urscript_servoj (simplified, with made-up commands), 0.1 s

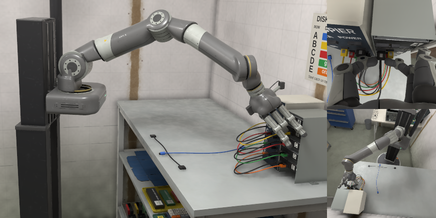R joints 1 59 -44 67 60 65 -8, 851 -240 177, 57 15 -81, 29 -96 3, 16, tips 0 -22 158, 30 105 172, 0 18 160, -30 95 176. Torso joints 773. Base. Camera 432 -1663 613, 0 97 -26, 100 2 5
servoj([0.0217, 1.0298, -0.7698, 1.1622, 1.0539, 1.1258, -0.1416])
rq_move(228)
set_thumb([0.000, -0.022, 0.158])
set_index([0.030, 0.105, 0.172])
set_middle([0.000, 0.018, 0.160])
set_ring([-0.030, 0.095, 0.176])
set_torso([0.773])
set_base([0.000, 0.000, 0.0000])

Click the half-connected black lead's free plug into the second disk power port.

servoj([0.0227, 1.0347, -0.7706, 1.1504, 1.0513, 1.1284, -0.1331])
rq_move(253)
set_thumb([0.000, -0.012, 0.153])
set_index([0.030, 0.108, 0.170])
set_middle([0.000, 0.003, 0.152])
set_base([0.000, 0.000, 0.0005])
